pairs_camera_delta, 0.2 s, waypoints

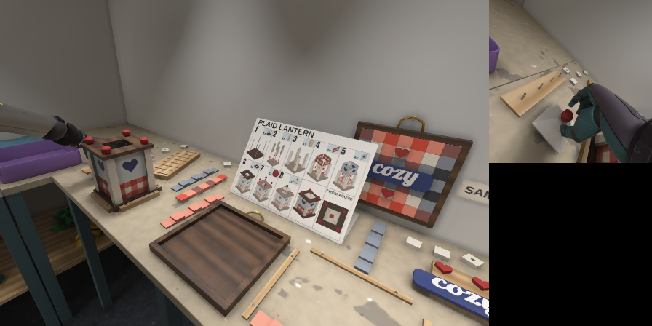R -567 -7 924, 3 81 58, 36 -55 75, 25, tips 15 19 125, 15 75 125, 6 43 74, -10 40 66, -21 39 59. Base. Camera 466, 4 -91 -41

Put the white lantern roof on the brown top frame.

position x=+0 y=+2 z=+1 thumb thumb_x=+0 thumb_y=+0 thumb_z=+0 middle middle_x=+0 middle_y=+0 middle_z=+0 ring ring_x=+0 ring_y=+0 ring_z=+0 little little_x=+1 little_y=+0 little_z=-1 | base forward=+0 left=+0 turn_left=+0.0
